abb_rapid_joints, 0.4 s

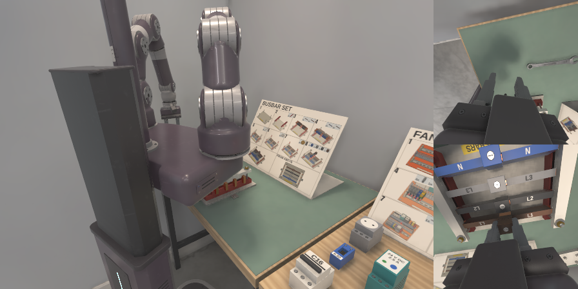R joints -39 21 41 100 1 18 -121, 317 22 954, 0 0 -100, 34 94 0, 28. L joints 30 17 37 104 0 23 19, 348 356 987, 0 0 -100, 76 -65 0, 42. Torso joints 807. Base. Camera -376 -527 1361, 71 59 -38, 62 -78 -6
T_ROB_R: MoveAbsJ [-39.2,20.8,40.7,100.2,0.6,18.3,-121.3], vmax, fine, tool0;
T_ROB_R: g_MoveTo 28.5;
T_ROB_L: MoveAbsJ [30.2,17.1,36.7,103.5,0.1,22.7,19.3], vmax, fine, tool0;
T_ROB_L: g_MoveTo 42.5;
Set_torso [807.0];
Set_base [0.0,0.0,0.0];

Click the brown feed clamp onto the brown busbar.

T_ROB_R: MoveAbsJ [-39.2,23.1,41.5,98.8,0.4,16.5,-121.2], vmax, fine, tool0;
T_ROB_R: g_MoveTo 18.7;
T_ROB_L: MoveAbsJ [30.2,17.2,36.7,103.5,0.1,22.7,19.3], vmax, fine, tool0;
Set_base [-0.2,0.0,0.0];
